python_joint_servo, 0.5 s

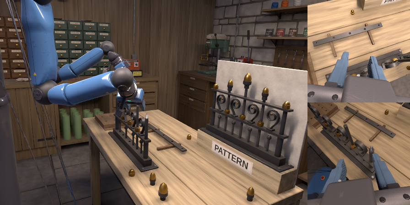R joints 44 -6 116 53 -106 -77, 413 -297 301, 48 60 -64, 78 -63 0, 54. L joints -23 5 119 3 -87 -4, 525 10 347, 53 -29 -79, -47 -88 0, 40. Torso joints 831. Base. Camera 28 -1182 573, 45 85 -25, 89 -46 3
right.servo_j([0.761, -0.103, 2.025, 0.922, -1.852, -1.343])
right.gripper.move(0.054)
left.servo_j([-0.408, 0.096, 2.070, 0.052, -1.516, -0.064])
left.gripper.move(0.040)
torso.move(0.831)
base.move(0.000, 0.000, 0.000)

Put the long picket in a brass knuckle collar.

left.servo_j([-0.113, 0.075, 2.117, 0.060, -1.497, -0.081])
